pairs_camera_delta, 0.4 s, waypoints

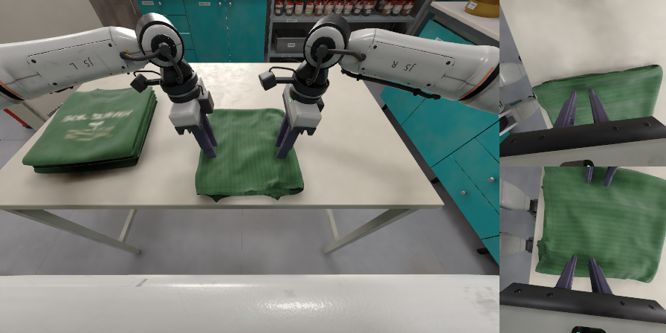R 86 -49 495, -14 57 81, -3 -82 57, 30. L -105 -50 494, 14 57 81, -3 -82 58, 30. Base. Head 0 55. Camera 1225, 0 -58 -82

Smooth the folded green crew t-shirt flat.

R: position x=+0 y=+10 z=+12 rotation rx=-0.5 ry=+0.0 rz=+0.0 | L: position x=+1 y=+10 z=+13 | base forward=+0 left=+0 turn_left=+0.0
